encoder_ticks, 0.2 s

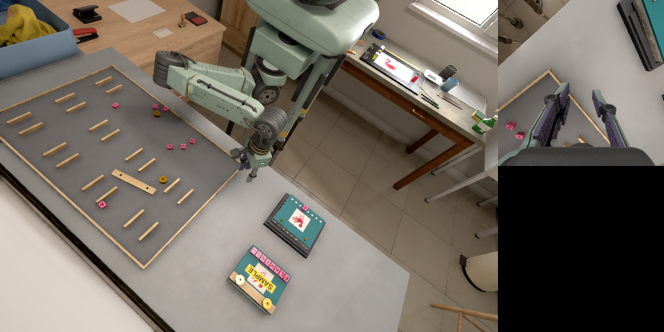R joints 38 102 -69 128 113 -98 -50, 527 167 872, -1 0 -100, 59 81 0, 39. Torso joints 548. Base. Camera 990 278 1554, -58 -14 -80, -56 79 26
2480,3205,1261,3506,3333,930,1481,39,548,0,0,2048

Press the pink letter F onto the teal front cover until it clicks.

2595,3199,1269,3527,3337,926,1234,39,549,0,0,2048
